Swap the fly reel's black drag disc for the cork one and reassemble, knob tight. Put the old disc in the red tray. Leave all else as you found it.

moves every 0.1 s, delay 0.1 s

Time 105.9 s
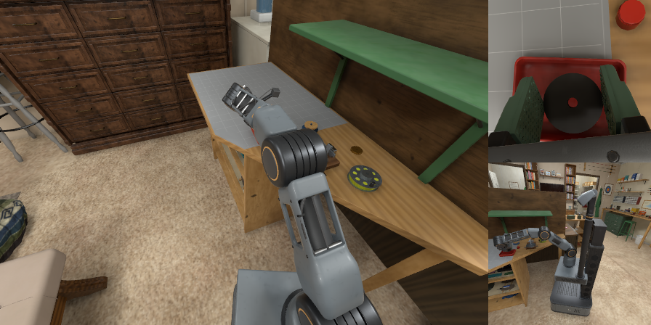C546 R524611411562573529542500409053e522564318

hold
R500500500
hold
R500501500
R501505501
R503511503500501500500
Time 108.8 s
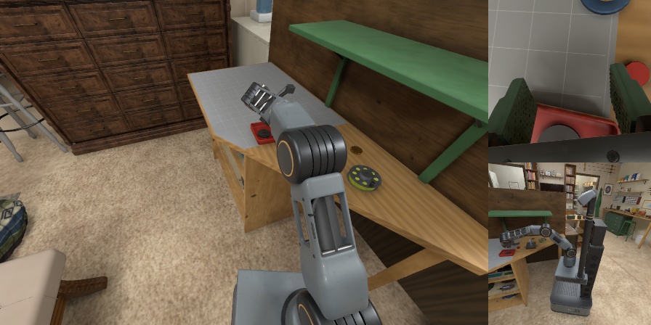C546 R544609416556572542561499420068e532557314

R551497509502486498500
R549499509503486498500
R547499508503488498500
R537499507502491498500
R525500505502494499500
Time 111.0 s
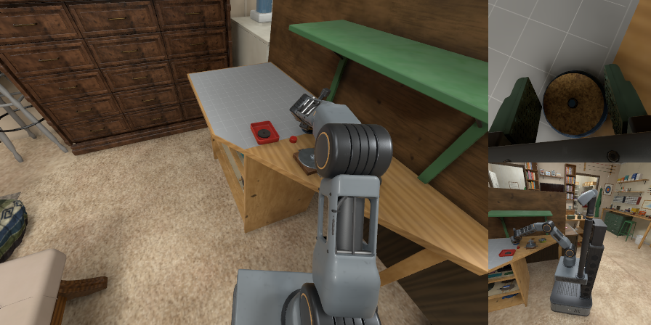C546 R572616423546567558579500438054e546556314

hold
hold
hold
R500492499
R499484497
R497479488
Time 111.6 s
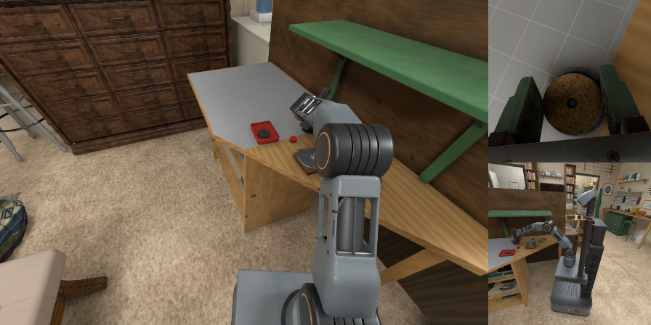C546 R572613422546567558579500438053e546555312

R496478478
R494477466
R492479459
R492480456
R492481455
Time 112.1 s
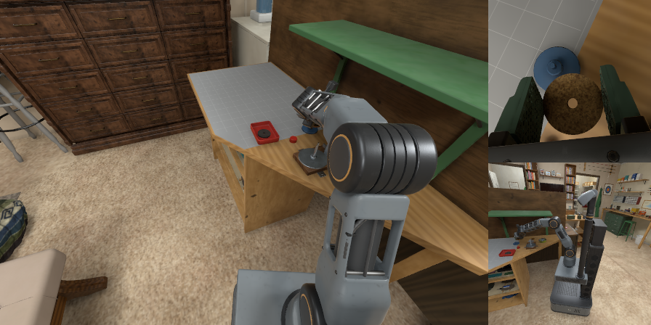C546 R569601404546567559579500438053e544543294

R492483455
R491485454499499500500
R491491455
R492497458
R494502468
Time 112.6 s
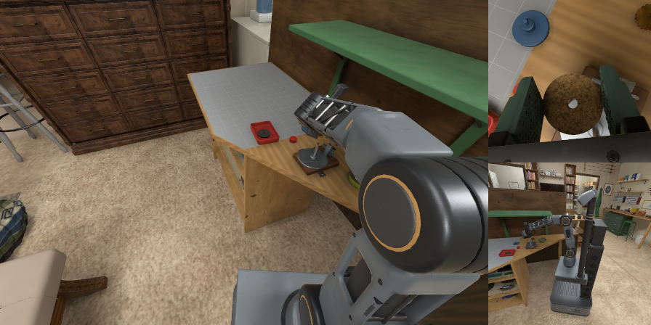C546 R564595380545567559579500439053e543536270

R496504478500500500500
R498504489
hold
R500500500
hold
hold
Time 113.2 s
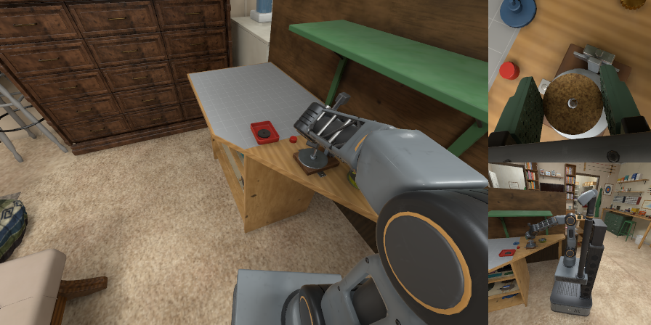C546 R563596373545567559579500439053e543536264

R500502501
R499503501
R499505500
R500507500
R500510500
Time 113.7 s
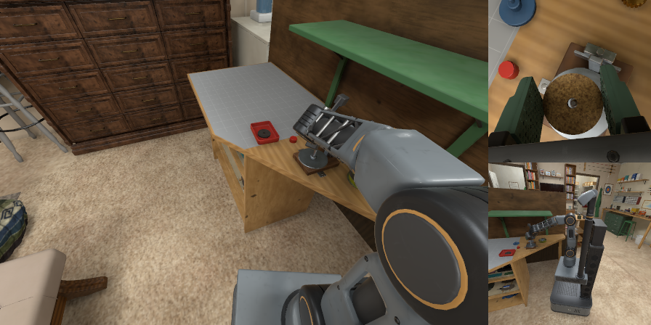C546 R563598374545567559579500439053e543536265

R500511500
R500513500
R500515500
R500516500
R500516500
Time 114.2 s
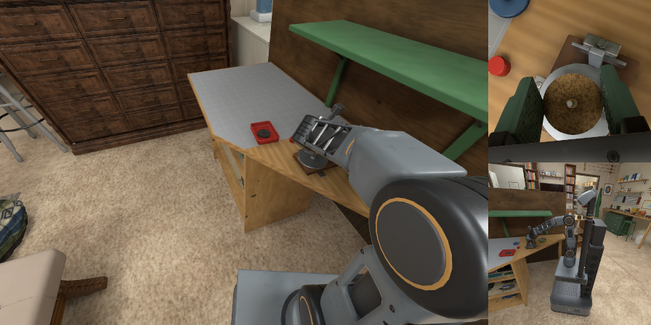C546 R563606374545567559579500439053e543536268

R500517500
R500516500
R500511500
R500507500
R500503500
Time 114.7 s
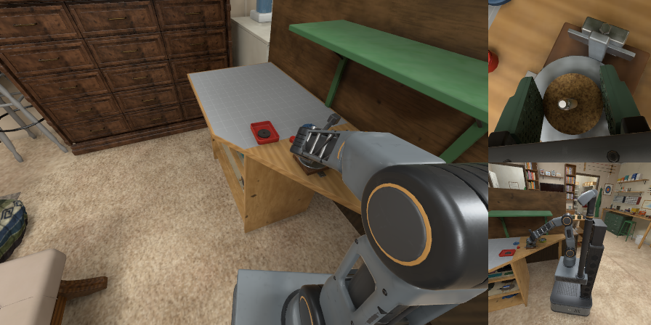C546 R563613374545567559579500439053e543536272

hold
hold
R500500500500500500510
hold
hold
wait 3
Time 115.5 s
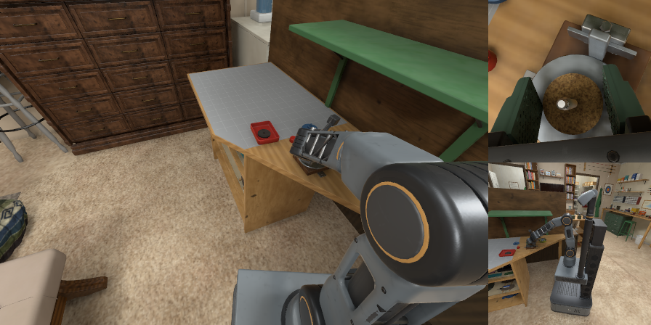C546 R563613374545567559579500439063e543536272

hold
hold
R500490500
R500480500
R500474499
R501473500499500500494
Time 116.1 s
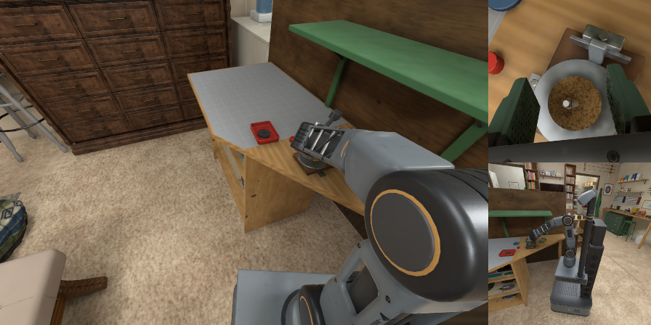C546 R563606374545567559579500439063e543536268

R503475501
R508480503500502500500
R522492507500505500500
R536504511499508501500
R545513514498510502500
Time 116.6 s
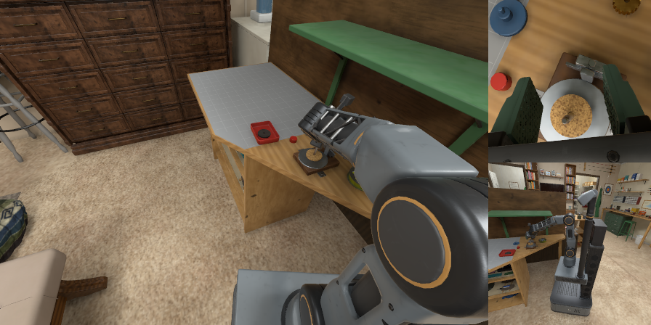C546 R572599376548568555575500434057e544536270

R549516515498510502500
R550518515498510501500
R550519515499510501500
R549519515499509501500
R547518514499508502500
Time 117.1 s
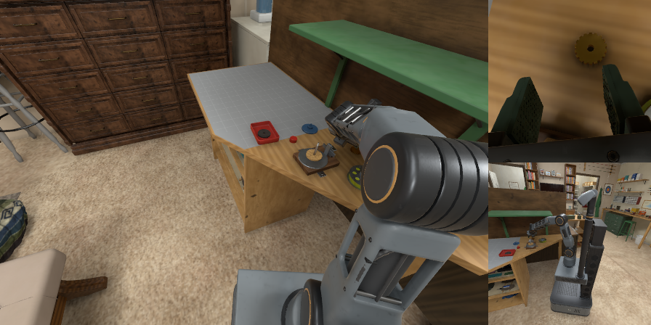C546 R596607384554571544563500422057e549539284

R537514511499506501500
R525509508499504500500
R512505504500502500500
hold
hold
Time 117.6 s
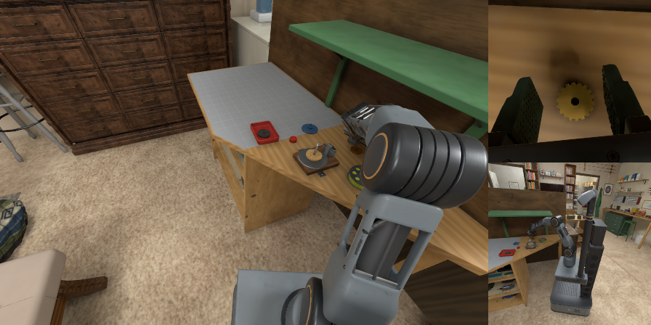C546 R610613388556573539557500418057e556545296

hold
R500508500500500500495
R499516500
R499518500
R499515500
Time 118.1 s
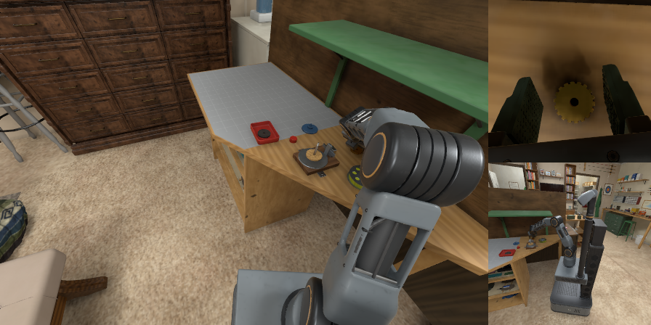C546 R610618388557573539557500418052e556546297

R500508500
R500503500
hold
R500500500500499500477
hold
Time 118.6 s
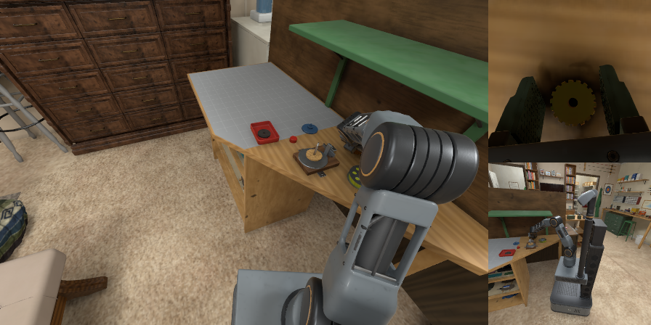C546 R610620388556573539557500418047e557546298

hold
hold
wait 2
R496491499
R490481497500499500500
R477473493500497500500
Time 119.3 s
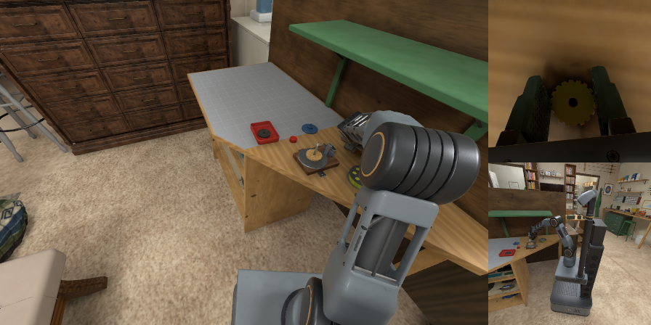C546 R609618388556573539557500418040e555545295

R466470489500494500500
R458468487500493500500
R456469486500492500500
R454471486499492500500
R453473486499491501500
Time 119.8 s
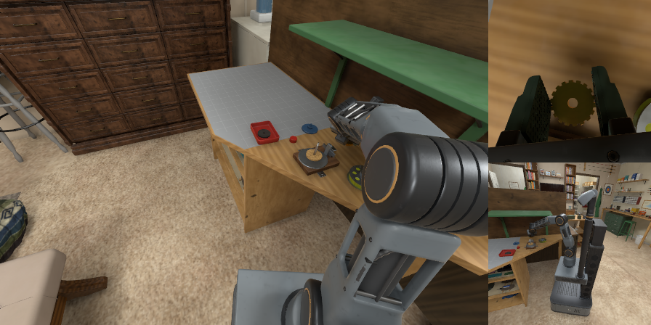C546 R589602381552572546567500426040e547538279

R451480486500490501500
R452488485500490500500
R462497488500492500500
R474502492500494500500
R487503497500496501500
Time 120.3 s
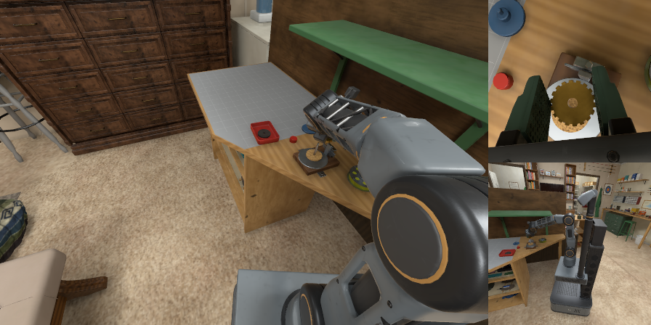C546 R566595374543573553578500437040e543536266

hold
R500501500
hold
R499500500
R499501500
R498503500
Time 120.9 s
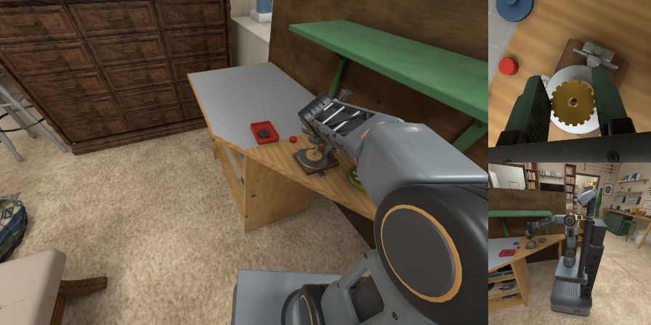C546 R563595374541573554579500439040e543536266

R499506500
R499508500
R500509500
R500510500
R500512500
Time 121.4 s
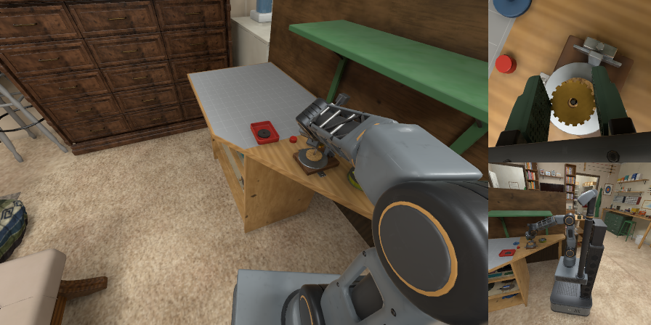C546 R563599374541573554579500439040e543536267

R500513500
R500514500
R500514500
R500514500
R500513500
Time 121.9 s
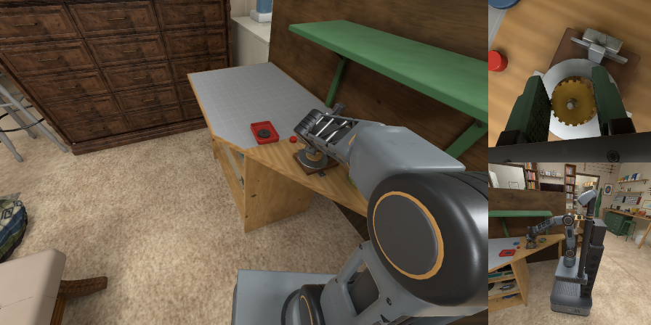C546 R563607374542573554579500439040e543536270

R500510500
R500507500
hold
hold
R500500500500500500512
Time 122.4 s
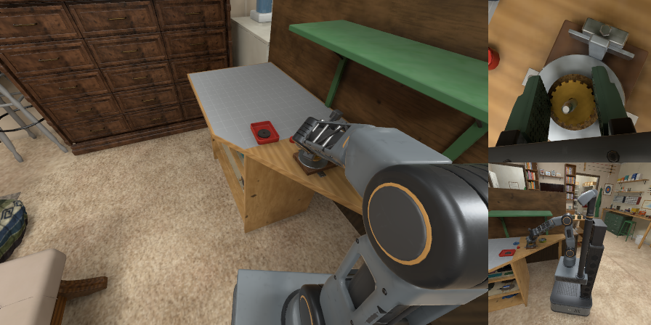C546 R563611374542573554579500439040e543536271

hold
hold
hold
hold
hold
R500492500
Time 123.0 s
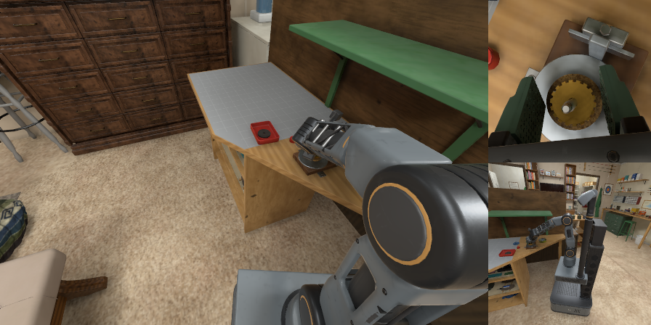C546 R563611374542573554579500439052e543536271

R500484500
R500478500
R501475500499500500504
R503474498
R508476496500501500500
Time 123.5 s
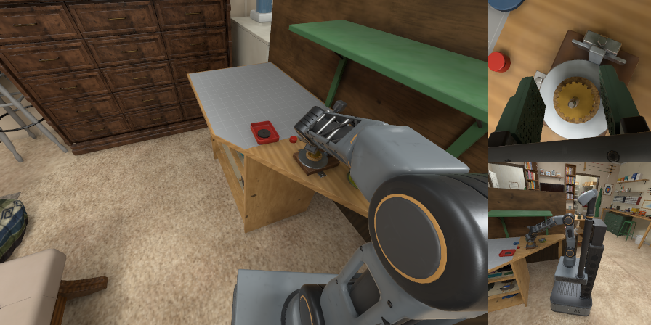C546 R563602374542573554579500439052e543536268

R519482490500503500500
R531490484499504500500
R538502480498505501500
R541512478499506501500
R541518478499506501500
